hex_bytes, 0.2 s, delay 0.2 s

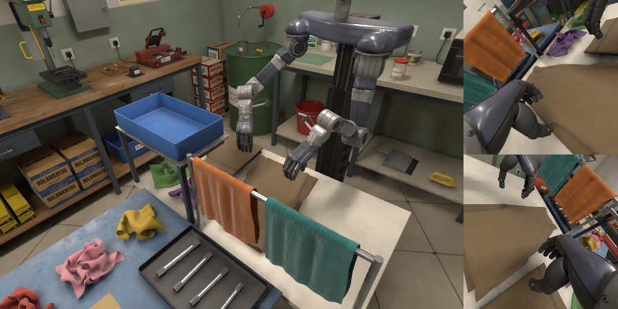R 46 704 1044, 0 100 -2, -5 -2 -100, 60, tips 15 9 124, 21 84 125, 4 85 125, -13 85 121, -27 87 109. L 221 708 849, -2 100 -1, 90 2 44, 59, tips 15 -10 125, 21 -84 125, 4 -84 125, -12 -84 121, -28 -87 109. Base. Camera 845, -3 58 81, 100 5 0

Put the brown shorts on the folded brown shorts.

83E92688E7FF7F093A5F98008008008008008008008008008008008008008008007817AB89F7F77E776F619800800800800800800800800800800800800800800800800800800
